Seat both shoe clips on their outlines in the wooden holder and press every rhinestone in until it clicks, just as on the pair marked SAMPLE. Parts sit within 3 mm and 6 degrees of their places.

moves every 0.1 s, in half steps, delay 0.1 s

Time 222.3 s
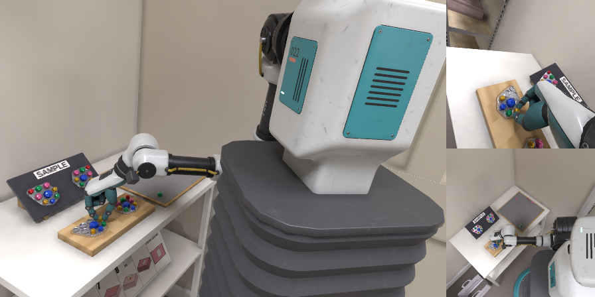C523 R436636433500600500401500485000t516536624i517558625m507545563r490543556l478541551e539587445

hold
hold
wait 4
R500500500
R499504503
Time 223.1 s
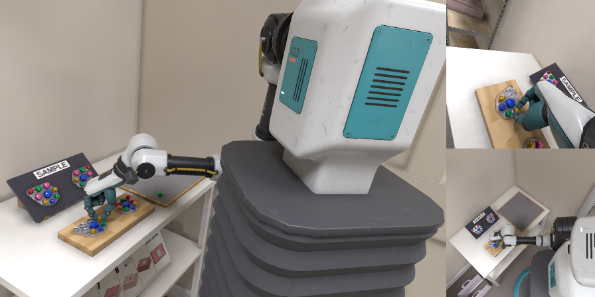C523 R436636433500600500401500485000t516536624i517558625m507545563r490543556l478541551e539587445

R499506503
R500504500
hold
hold
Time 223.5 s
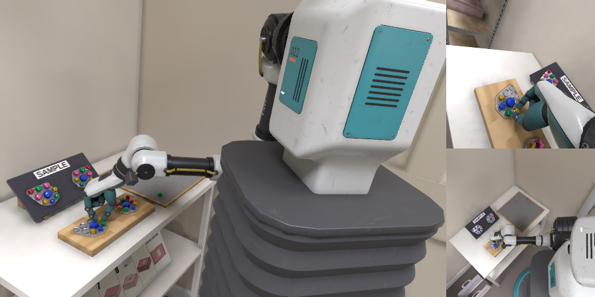C523 R436637433500600500401500485000t516536624i517558625m507545563r490543556l478541551e539587445

R499502498
hold
hold
hold
